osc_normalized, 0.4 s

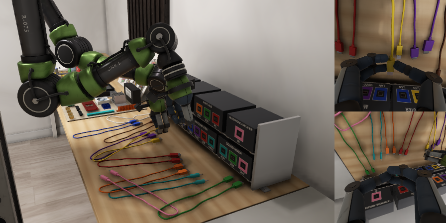R 416 -360 971, 20 24 -95, -5 97 24, 0, tips 0 -7 129, 12 3 130, -12 3 130. L 459 -110 831, 7 -3 -100, 3 100 -3, 9, tips 0 14 127, 12 -12 130, -12 -12 130. Base. Camera 48 -1055 1305, 40 85 -36, 91 -43 0

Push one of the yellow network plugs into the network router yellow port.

[0.002, 0.001, 0.000, 0.000, 0.000, 0.000, 1.00, 0.000, 0.000, 0.000, 0.000, 0.000, 0.000, 0.000, 0.000, 0.000, 0.261, 0.438, 0.002, -0.021, 0.007, 0.021, 1.00, 0.000, 0.000, 0.000, 0.000, 0.000, 0.000, 0.000, 0.006, -0.005, 0.000, 0.000, 0.000]
